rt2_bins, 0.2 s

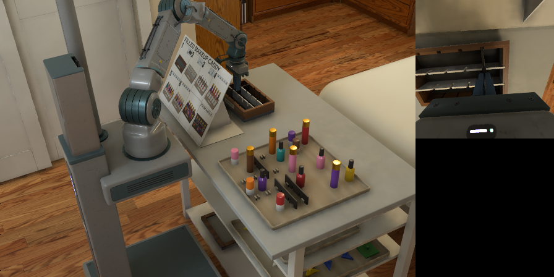R 574 319 56, 0 0 -100, -3 100 0, 3. Camera -312 -1344 1161, 33 74 -59, 90 -44 -5

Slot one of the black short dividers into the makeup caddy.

0 128 128 127 128 128 128 255
